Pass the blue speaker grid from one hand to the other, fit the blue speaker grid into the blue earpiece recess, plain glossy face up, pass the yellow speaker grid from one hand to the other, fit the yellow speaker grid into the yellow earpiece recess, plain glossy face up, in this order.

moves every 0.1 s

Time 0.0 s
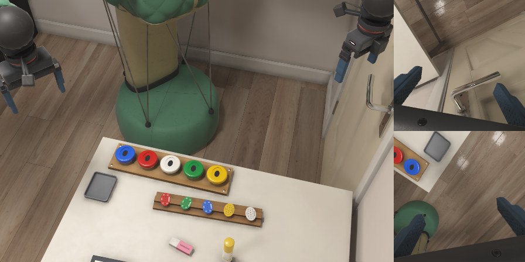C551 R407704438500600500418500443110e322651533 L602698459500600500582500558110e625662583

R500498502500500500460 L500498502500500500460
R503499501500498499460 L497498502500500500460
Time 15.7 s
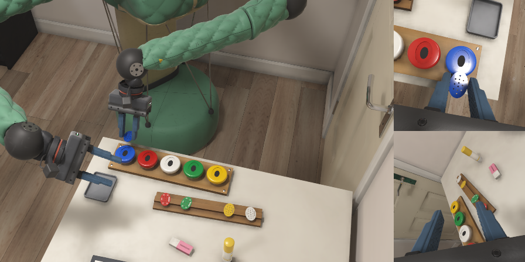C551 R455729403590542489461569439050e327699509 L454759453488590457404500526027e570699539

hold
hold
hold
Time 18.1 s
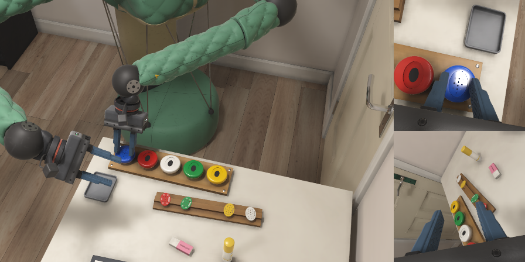C551 R454729403590542489461569439050e326699509 L451765443488590457403500526033e563704537

L500496499
L499493498500500500473
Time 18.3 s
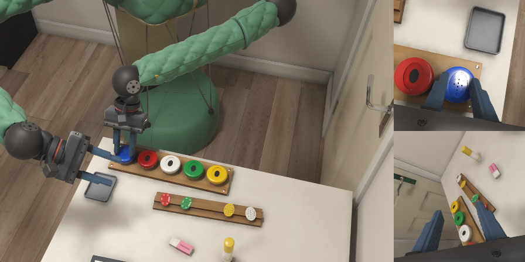C551 R455729403590542489461569439050e326699509 L451765443488590457403500526033e562704537

hold
hold
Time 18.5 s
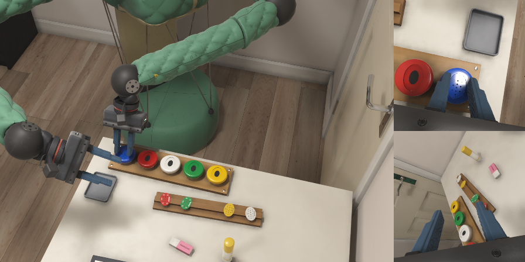C551 R455729403590542489461569439050e326699509 L451764442488590458403500526027e562703537

hold
L501498501
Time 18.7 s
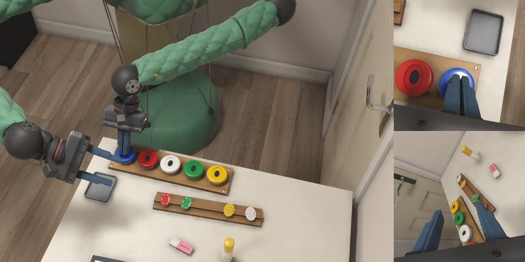C551 R455729403590542489461569439050e326699509 L451764442488590458403500526002e562703537

hold
hold
L500501502
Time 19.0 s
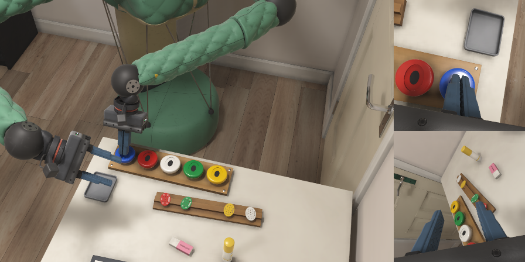C551 R455729403590542489461569439050e326699509 L451764442488590458403500526002e562703537

L500503502
L500504501
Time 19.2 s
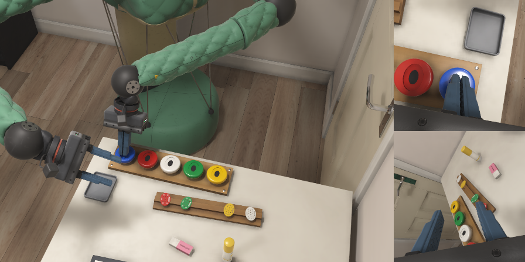C551 R454729403590542489461569439050e326699509 L451765442488590458403500526002e562704537

L500502501
L501499502
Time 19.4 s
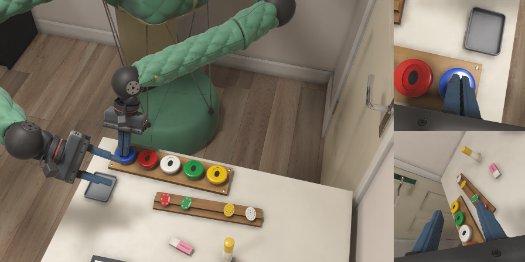C551 R455729403590542489461569439050e326699509 L451765442488590457403500526002e562704537

L501495504500500500534
L502488509
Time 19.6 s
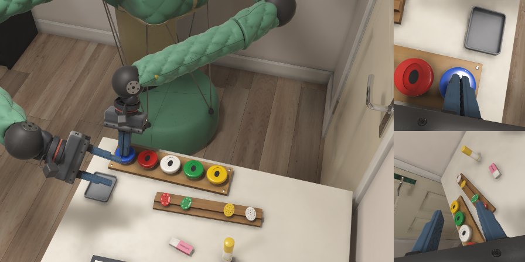C551 R454729403590542489461569439050e326699509 L451765443488590457403500526002e562704537

L503482513
L503483513
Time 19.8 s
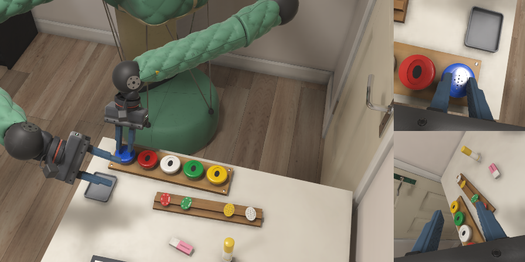C551 R455729403590542489461569439050e326699509 L452761445488590457403500526034e564702537

L502487511
L502493506
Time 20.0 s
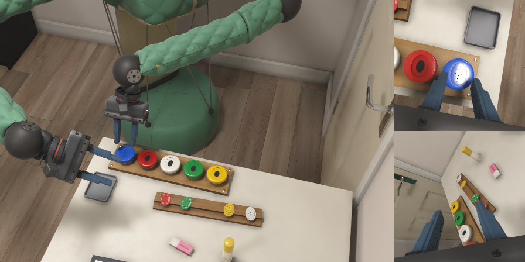C551 R455729403590542489461569439050e326700509 L452759447488590457403500526036e566700538

L501497503
hold
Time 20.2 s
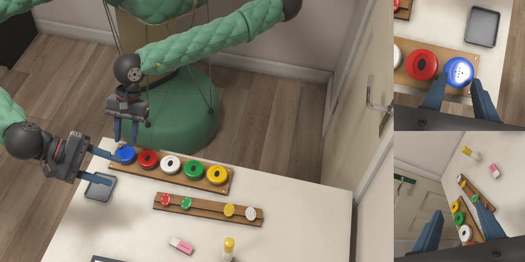C551 R454729403590542489461569439050e326699509 L452758448488590457403500526036e566700538

hold
R505498503498498502500 L501495502501498503500
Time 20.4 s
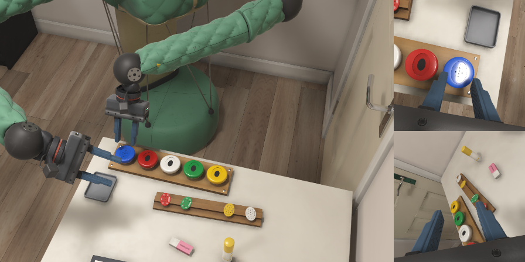C551 R455729403590542489461568439050e326699509 L452758448488590458403499526036e566700538

R512499502496497505500 L502492502503496506500
R524501502494495507500e521475480 L505488504505494510500e505510503
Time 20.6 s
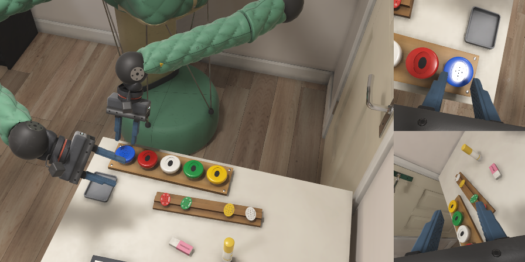C551 R458729403588545490460564435050e328696507 L453757448485590460403493522036e568701538

R534504501493494509500 L508485507507493513500
R542507501493494510500 L513483510507493514500
